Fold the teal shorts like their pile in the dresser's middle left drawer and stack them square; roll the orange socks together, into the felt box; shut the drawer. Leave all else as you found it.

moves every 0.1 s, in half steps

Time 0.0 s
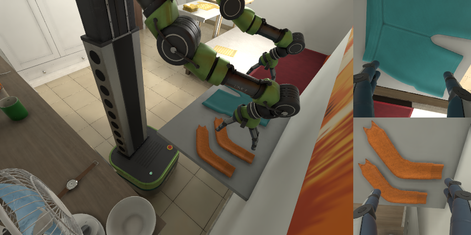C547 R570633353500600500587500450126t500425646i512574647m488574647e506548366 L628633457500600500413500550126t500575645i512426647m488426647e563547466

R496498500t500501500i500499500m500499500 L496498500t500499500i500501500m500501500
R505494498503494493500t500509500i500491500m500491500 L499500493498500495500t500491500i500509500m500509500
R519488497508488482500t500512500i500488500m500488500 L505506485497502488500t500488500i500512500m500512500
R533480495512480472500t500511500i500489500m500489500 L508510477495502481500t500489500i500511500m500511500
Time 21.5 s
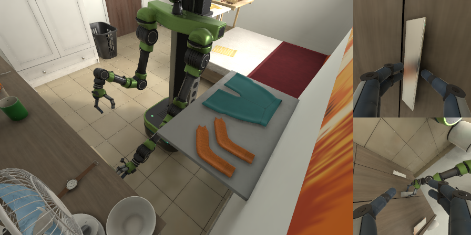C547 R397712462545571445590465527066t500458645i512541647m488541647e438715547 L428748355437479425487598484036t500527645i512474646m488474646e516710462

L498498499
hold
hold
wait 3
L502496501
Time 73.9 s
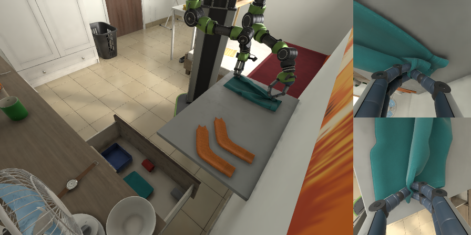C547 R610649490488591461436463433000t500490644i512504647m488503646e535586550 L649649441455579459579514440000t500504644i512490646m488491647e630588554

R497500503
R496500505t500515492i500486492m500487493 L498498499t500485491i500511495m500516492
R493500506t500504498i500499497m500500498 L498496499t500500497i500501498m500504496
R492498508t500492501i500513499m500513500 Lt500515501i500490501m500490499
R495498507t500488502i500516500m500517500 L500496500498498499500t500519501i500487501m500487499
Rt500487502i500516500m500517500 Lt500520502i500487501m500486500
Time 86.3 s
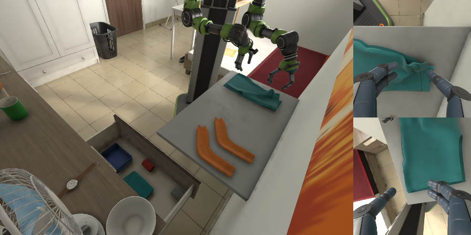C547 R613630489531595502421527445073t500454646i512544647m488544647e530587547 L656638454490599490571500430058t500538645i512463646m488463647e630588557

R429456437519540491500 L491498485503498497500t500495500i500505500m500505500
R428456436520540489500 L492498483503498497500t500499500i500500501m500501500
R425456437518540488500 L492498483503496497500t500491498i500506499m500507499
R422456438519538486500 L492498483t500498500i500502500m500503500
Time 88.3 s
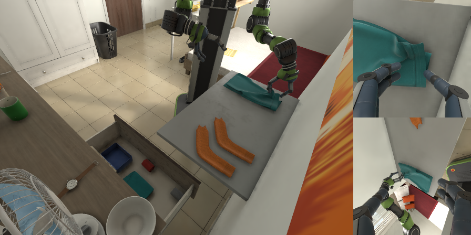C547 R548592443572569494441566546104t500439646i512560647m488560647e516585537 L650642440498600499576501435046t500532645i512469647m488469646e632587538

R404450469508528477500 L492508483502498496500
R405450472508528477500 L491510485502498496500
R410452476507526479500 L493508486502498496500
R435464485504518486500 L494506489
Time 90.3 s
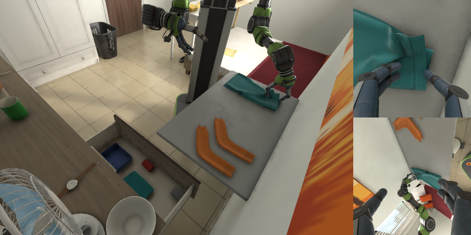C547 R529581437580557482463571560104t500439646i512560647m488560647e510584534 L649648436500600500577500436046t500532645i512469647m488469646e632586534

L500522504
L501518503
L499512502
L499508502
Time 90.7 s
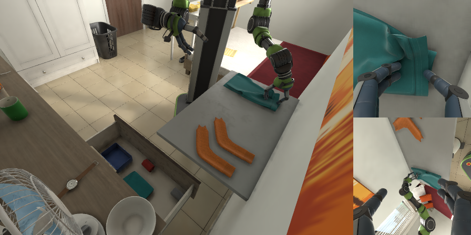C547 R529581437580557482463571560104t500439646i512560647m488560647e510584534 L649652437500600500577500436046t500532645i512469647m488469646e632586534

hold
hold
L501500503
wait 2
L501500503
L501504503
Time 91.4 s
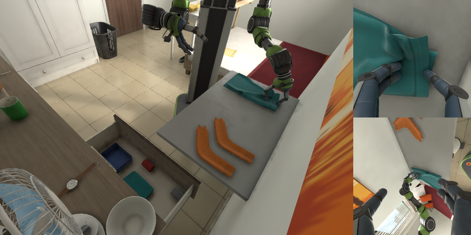C547 R529581437580557482463571560104t500439646i512560647m488560647e510584534 L649652437500600500577500436046t500532645i512469647m488469646e632586534

L499508502
L499510502
L500510500
L501510503
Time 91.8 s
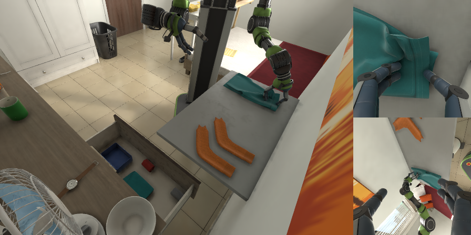C547 R529581437580557482463571560104t500439646i512560647m488560647e510584534 L649653437500600500577500436046t500532645i512469647m488469646e632586534

hold
R502500501 L501508503
hold
Lt500500501
L501506503m500499501
hold
Lm500500501
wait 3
Lt500495500i500505500m500505500
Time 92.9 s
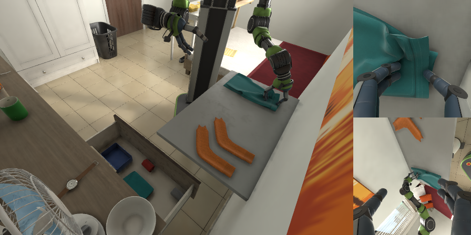C547 R529581437580557482463571560104t500439646i512560647m488560647e510584534 L649653437500600500577500436045t500532646i512469646m488469647e632586534

L498508504
L498506506t500494500m500505500
L495506507t500494500i500505500m500505500
Lt500494500i500505500m500505500
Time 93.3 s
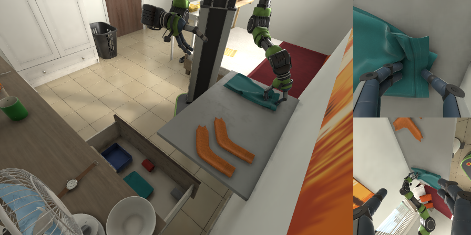C547 R529581437580557482463571560104t500439646i512560647m488560647e510584534 L648653437500600500577500436036t500526646i512473646m488473647e632586534

L497508507t500494500i500505500m500505500
L497508507t500494500i500505500m500506500
L497508507t500494500i500505500
L497508507t500494500i500505500m500506500
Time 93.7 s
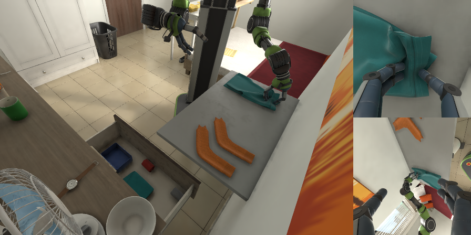C547 R529581437580557482463571560104t500439646i512560647m488560647e510584534 L648653437500600499577500436027t500521646i512478647m488477647e632586535

L497508507t500494500i500505500m500506500
L496508509t500494500i500505500m500506500
L494508508t500499500i500505500m500506500
Li500505500m500507499
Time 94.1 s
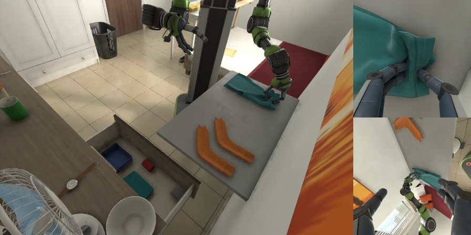C547 R529581437580557482463571560104t500439646i512560647m488560647e510584534 L647653438500600499577500436020t500519646i512482647m488481647e632587535

Lt500501499i500506500m500507499
Lm500507499
Li500506500
L500506504i500506500m500506500
Lt500499500i500506500m500506500
Li500506499m500506499
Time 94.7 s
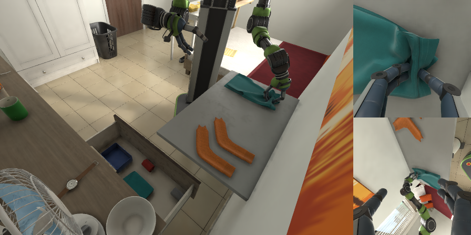C547 R529581437580557482463571560104t500439646i512560647m488560647e510584534 L647653438500600500577500436016t500521646i512489647m488487648e632587535

Li500507499m500507499
Lt500499500i500507499m500502499
hold
Li500502499m500503499
Lt500492498i500506497m500507498
Lt500485494i500512494m500513495
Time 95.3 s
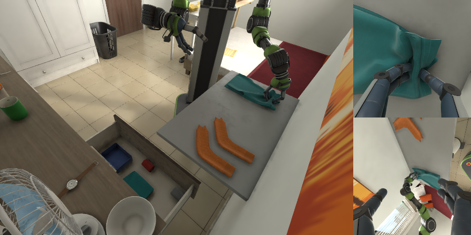C547 R528581437580557482463571560104t500439646i512560647m488560647e510584534 L647653438500600500577500436014t500521646i512491647m488489647e632587535

Lt500478490i500518491m500519492
Lt500480491
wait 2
L501496503m500515493
L501494503
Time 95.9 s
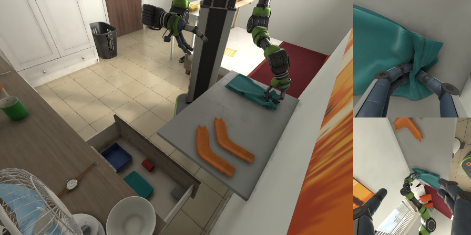C547 R529581437580557482463571560104t500439646i512560647m488560647e510584534 L647653438500600500577500436003t500514643i512494646m488493646e632587536

L501488503
L498484504498498499500
L492474508496496498500
R501498503 L485468513497494497500
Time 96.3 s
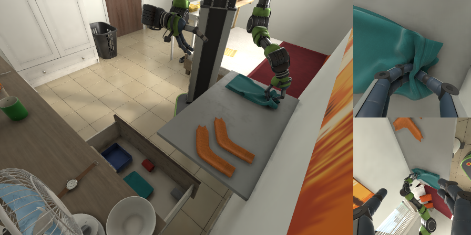C547 R529581436580557482463571560104t500439646i512560647m488560647e510584534 L646651439500600499578500437003t500514643i512494646m488493646e632587537

L482462516495492496500
L481460518495492496500
L480458520495492496500m500515493
L481458518495490496500
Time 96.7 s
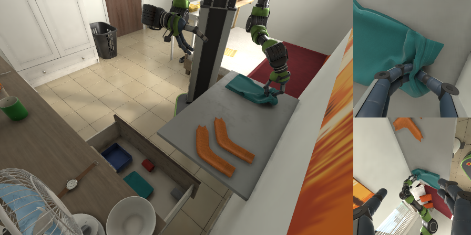C547 R529581437580557482463571560104t500439646i512560647m488560647e510584534 L643645441503600497580496440003t500514643i512494646m488493646e631587540

L481458518496490494500
L481458518496490494500i500516493
L481458518496492494500
L479458519495492496500
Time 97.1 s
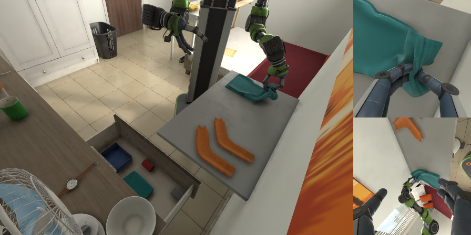C547 R529581437580557482463571560104t500439646i512560647m488560647e510584534 L640638444506600495583492445003t500514643i512495646m488493646e631587543

L480458520495492496500i500516492
L480458520493490495500
L481458518493490495500
L482460516495492496500
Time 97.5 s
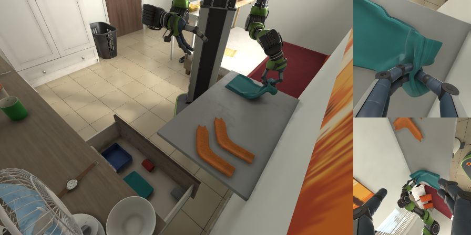C547 R529581437580557482463571560104t500439646i512560647m488560647e510584534 L637632447509599492585488449003t500514643i512495646m488493646e631588545

L488472512497494497500
L492484508
hold
hold
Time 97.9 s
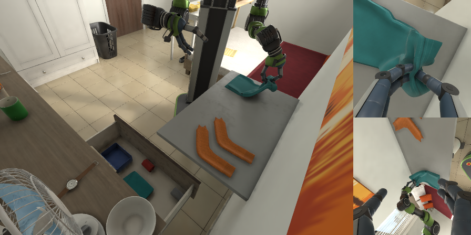C547 R529581437580557482463571560104t500439646i512560647m488560647e510584534 L636628448511599491586486452003t500514643i512495646m488493646e630588546

hold
hold
L496492500506496511500
L490486498510492522500
L485482495514488532500
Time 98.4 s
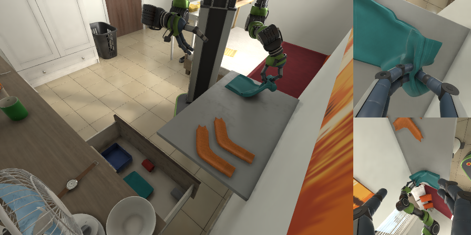C547 R529581437580557482463571560104t500439646i512560647m488560647e510584534 L635628448506600493588491453003t500514643i512495646m488493646e630588544

L483482495515486535500
L483480495517486536500
L483480495517486536500
L483478495517486536500t500484493
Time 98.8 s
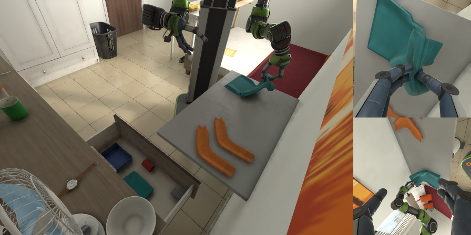C547 R529581436580557482463571560104t500439646i512560647m488560647e510584534 L631625447487599502591513460002t500514643i512495646m488493646e630587537

L482480496517486536500
L483480495515486535500
L483480495515486535500m500516492
L483482495516484538500
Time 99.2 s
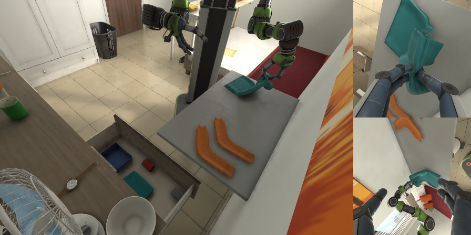C547 R529581437580557482463571560104t500439646i512560647m488560647e510584534 L628622446467594509589534469002t500513643i512495646m488493646e631586530

L483480495516484538500
L485480494512482538500
L486478492506478537500
L488476493503476538500
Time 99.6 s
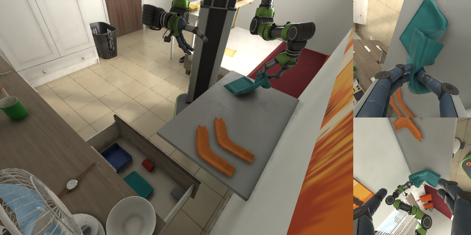C547 R529581436580557482463571560104t500439646i512560647m488560647e510584534 L625619445450586511583551479002t500513643i512495646m488493646e633584525

L488476493501474538500
L486476492501474538500
L487476490501472538500
L487476490501472538500
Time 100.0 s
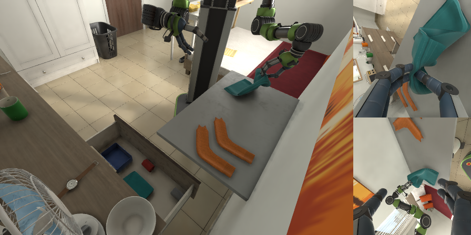C547 R529581437580557482463571560104t500439646i512560647m488560647e510584534 L622615442430572502571570492002t500513642i512495646m488493646e635584525

L487476490501472538500
L486478492501474538500
L488478493500474539500
L486478492500474539500
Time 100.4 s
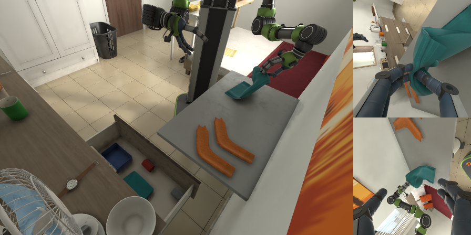C547 R529581436580557482463571560104t500439646i512560647m488560647e510584534 L619611440417556491556583502002t500513642i512495646m488493646e637585527

L488476493501472538500
L491472490500470530500
L497466488497466523500
L501462487495464517500
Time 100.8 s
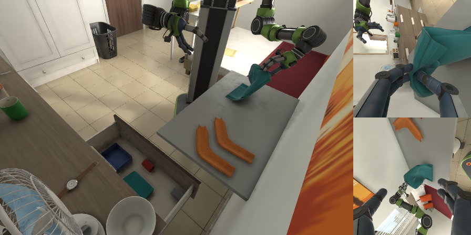C547 R529581436580557482463571560104t500439646i512560647m488560647e510584534 L618607438411540476539592510001t500512642i512495646m488493646e637586531

L501458487494462515500
L503460488492462514500
L504460486493462512500
L504460486493464512500
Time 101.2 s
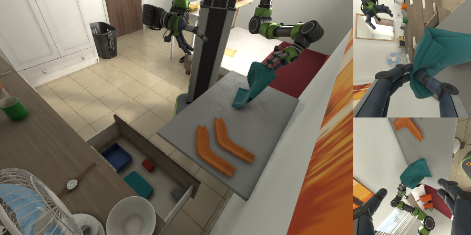C547 R529581437580557482463571560104t500439646i512560647m488560647e510584534 L618600435416532457529595514001t500512642i512495646m488493646e635587537

L502458486494464513500
L501460487494462515500
L501460487494462513500
L506464487496460509500
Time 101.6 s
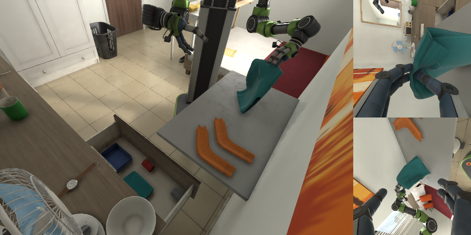C547 R529581436580557482463571560104t500439646i512560647m488560647e510584534 L619594432425525439520597516001t500512642i512495646m488493646e634587543

L512466488498458504500
L516472487502454501500
L516472487503454499500
L516474487504452500500
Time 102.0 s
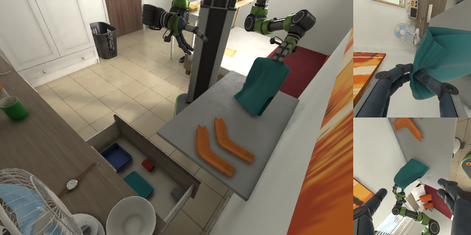C547 R529581437580557482463571560104t500439646i512560647m488560647e510584534 L621589429441525423514597520001t500513642i512495646m488493646e632588548

L516472487503454497500
L517472486503454497500
L517474486503454497500
L515474485504452500500
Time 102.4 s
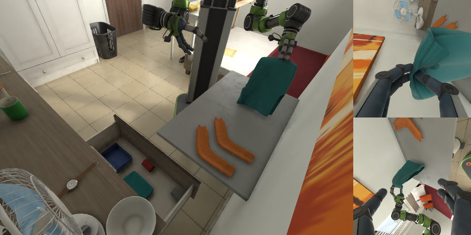C547 R529581437580557482463571560104t500439646i512560647m488560647e510584534 L624585426463528411510596526001t500513642i512495646m488493646e631588550

L515474485504452500500
L515472485504452500500
L516474487503456497500
L512480492503468499500
